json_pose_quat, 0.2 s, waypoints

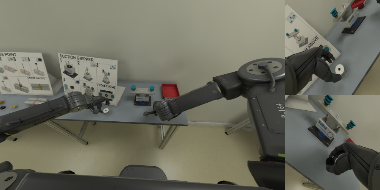R 442 -61 43, -1 0 -100, 100 3 -1, 21, tips 12 23 104, 20 57 105, 5 56 105, -8 35 47, -18 35 43. L 447 255 62, 1 0 -100, -96 29 0, 45, tips 13 -10 105, 20 -68 105, 5 -68 106, -8 -34 56, -18 -33 50. Base. Head 3 49. Camera 132 5 555, 66 3 -75, 5 -100 0
{"right": {"position": [0.442, -0.061, 0.043], "rotation": [0.002, -0.696, -0.718, 0.003], "gripper": 0.021, "thumb": [0.012, 0.023, 0.104], "index": [0.020, 0.057, 0.105], "middle": [0.005, 0.056, 0.105], "ring": [-0.008, 0.035, 0.047], "little": [-0.018, 0.035, 0.043]}, "left": {"position": [0.447, 0.255, 0.062], "rotation": [0.003, -0.596, 0.803, 0.000], "gripper": 0.045, "thumb": [0.013, -0.010, 0.105], "index": [0.020, -0.068, 0.105], "middle": [0.005, -0.068, 0.106], "ring": [-0.008, -0.034, 0.056], "little": [-0.018, -0.033, 0.050]}, "base": [0.000, 0.000, 0.000], "head": [0.050, 0.850]}

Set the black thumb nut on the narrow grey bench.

{"right": {"position": [0.441, -0.060, 0.017], "rotation": [0.002, -0.704, -0.711, 0.003], "gripper": 0.006, "thumb": [0.014, 0.036, 0.100], "index": [0.019, 0.048, 0.103], "middle": [0.005, 0.050, 0.103], "ring": [-0.009, 0.035, 0.047], "little": [-0.018, 0.034, 0.043]}, "left": {"position": [0.446, 0.255, 0.062], "thumb": [0.012, -0.010, 0.105], "middle": [0.005, -0.067, 0.106], "ring": [-0.009, -0.034, 0.055], "little": [-0.018, -0.033, 0.049]}, "head": [0.051, 0.850]}
